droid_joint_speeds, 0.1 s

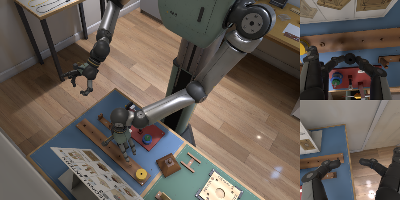R joints -15 47 -20 124 -2 -57 145, 498 -296 991, 70 -6 -71, -8 -100 0, 43, tips 0 -31 129, 23 102 129, 0 29 130, -23 102 129. L joints 18 -8 -18 73 -32 -93 133, 522 16 878, 0 -1 -100, -16 -99 1, 23, tips 0 22 144, 23 -87 141, 0 -19 146, -23 -78 145. Torso joints 925. Base. Camera 849 351 1847, -51 -33 -79, -64 77 9

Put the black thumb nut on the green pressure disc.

[0.00, 0.00, 0.01, -0.01, -0.02, 0.01, 0.01, 0.66, 0.000, 0.000, 0.000, 0.000, 0.000, 0.000, 0.000, 0.000, 0.000, 0.000, 0.000, 0.000, -0.51, 0.14, 0.08, 0.74, 0.53, -0.19, 0.66, 0.93, 0.000, 0.000, 0.000, 0.000, 0.000, 0.000, 0.000, 0.000, 0.000, 0.000, 0.000, 0.000, 0.000, 0.000, 0.000, 0.00]
